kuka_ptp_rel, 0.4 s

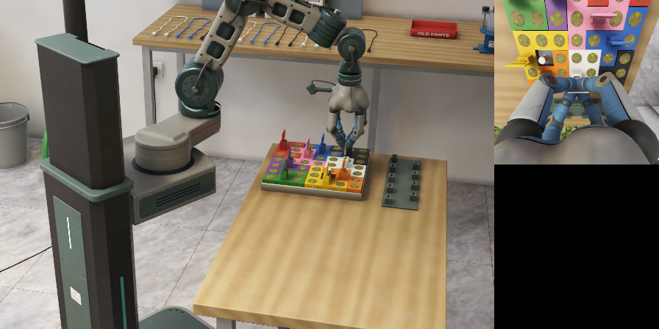R joints -15 66 19 102 0 59 -40, 465 -254 909, 1 0 -100, 98 -18 1, 4, tips 0 -12 157, 12 0 156, 0 12 156, -11 0 157. Torso joints 538. Base. Camera -1010 -1463 1740, 61 66 -43, 74 -68 1

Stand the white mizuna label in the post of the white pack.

PTP_REL {A1 0.54, A2 0.24, A3 1.10, A4 0.38, A5 -1.31, A6 -1.44, A7 -0.18}
GRIP(0.0)
SET_middle({middle_x 1.0, middle_y 0.1, middle_z 0.0})
SET_ring({ring_x 0.0, ring_y 1.0, ring_z 0.1})
